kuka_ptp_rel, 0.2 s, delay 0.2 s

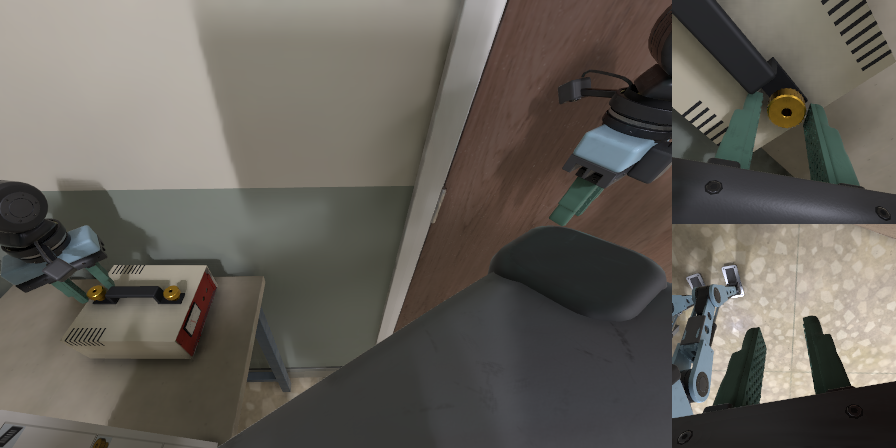R joints 110 109 -63 134 112 -114 28, 199 -468 310, 0 0 -100, 0 -100 0, 30. L joints 97 28 -85 67 83 -88 -132, 590 206 119, 0 0 -100, -14 99 0, 33. Torso joints 488. Base. Camera 122 -42 564, 61 -36 -70, -51 -86 0

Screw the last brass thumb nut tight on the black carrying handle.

R: PTP_REL {A1 -0.04, A2 -0.05, A3 -0.03, A4 0.00, A5 -0.03, A6 0.02, A7 0.03}
L: PTP_REL {A1 -0.52, A2 0.35, A3 0.75, A4 0.47, A5 -0.53, A6 -0.33, A7 25.54}
L: GRIP(29.9)
